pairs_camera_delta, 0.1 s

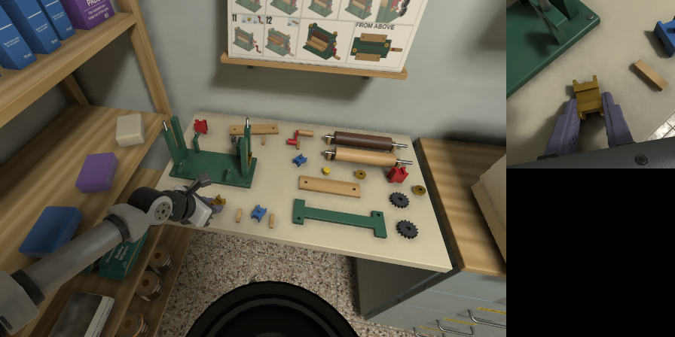R -108 102 686, 41 13 90, 76 50 -42, 25. Base. Head 10 50. Camera 605, 0 -65 -76

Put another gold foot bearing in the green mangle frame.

position x=+0 y=-9 z=-9 grip=-25 | base forward=+0 left=+0 turn_left=+0.0 | head pan=-0.1 tilt=+0.0
